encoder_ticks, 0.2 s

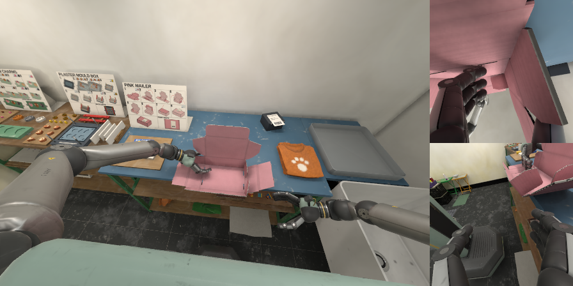R joints 54 74 -109 95 -13 49 122, 353 -252 863, 1 92 -40, 99 -5 -10, 105, tips 0 -62 145, 23 61 147, 0 61 147, -23 61 147. L joints 62 44 -101 77 -16 35 -61, 560 92 863, 9 -87 -49, 97 -5 26, 52, tips 0 36 145, 23 -34 146, 0 -34 146, -23 -34 147. Torso joints 816. Base. Head 6 49. Camera 130 7 1540, 65 7 -76, 10 -99 0
2665,2887,812,3133,1902,2606,3436,105,0,-62,145,23,61,147,0,61,147,-23,61,147,2756,2548,894,2925,1870,2446,1349,52,0,36,145,23,-34,146,0,-34,146,-23,-34,147,816,0,0,2048,2116,2605

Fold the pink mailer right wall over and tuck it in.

2670,2873,824,3115,1901,2611,3441,105,0,-63,145,23,61,147,0,61,147,-23,61,147,2748,2544,891,2919,1877,2443,1341,50,0,34,144,23,-41,148,0,-35,147,-23,-35,147,816,0,0,2048,2118,2605
